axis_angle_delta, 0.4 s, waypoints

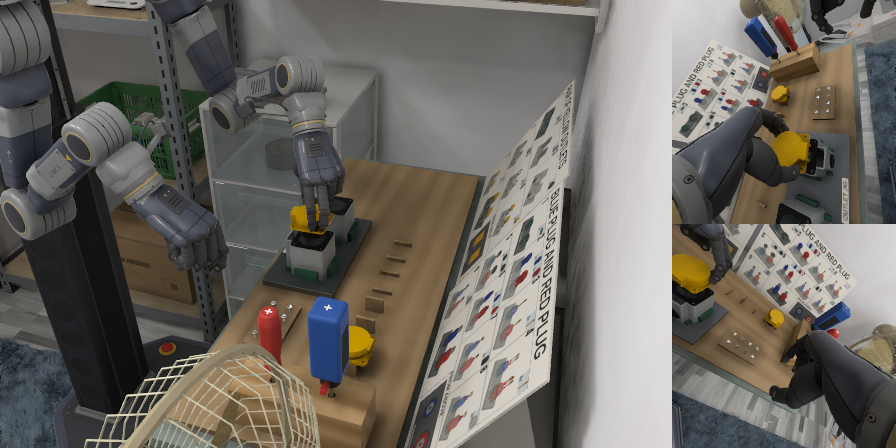R 370 -255 174, 0 0 -100, 100 -1 0, 26, tips 15 18 124, 15 75 125, 6 43 74, -10 41 66, -21 39 60. L 464 -26 147, 0 1 -100, -57 82 1, 52, tips 15 -14 124, 24 -81 126, 6 -81 125, -10 -42 56, -22 -42 51. Base. Camera 806 -897 743, -27 79 -55, 95 31 -1

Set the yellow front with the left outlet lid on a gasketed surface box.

right position: 0.0 0.0 0.0; gripper: 2.6; thumb: 0.0 0.0 0.0; index: 0.0 0.0 0.0; middle: 0.0 0.0 0.0; ring: 0.0 0.0 0.0; little: 0.0 0.0 0.0
left position: -0.2 0.0 -0.1; rotation: -0.98 0.14 -0.13 0.2; gripper: 3.8; thumb: 0.1 -0.8 -0.1; index: -0.1 0.5 0.0; middle: 0.0 0.4 -0.1; ring: 0.0 0.0 0.0; little: 0.0 0.0 0.0
base: 0.0 0.0 0.0
